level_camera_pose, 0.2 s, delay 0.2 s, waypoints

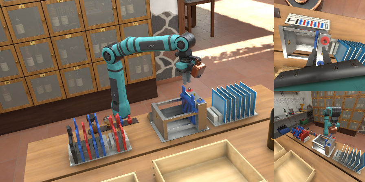R 194 686 1365, 0 100 0, 79 0 61, 20. Base. Camera 1829, -5 46 88, 99 12 0
R549672591500600500579500561020 B500500500

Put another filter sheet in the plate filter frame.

R562672589500600500509500600020 B500501500
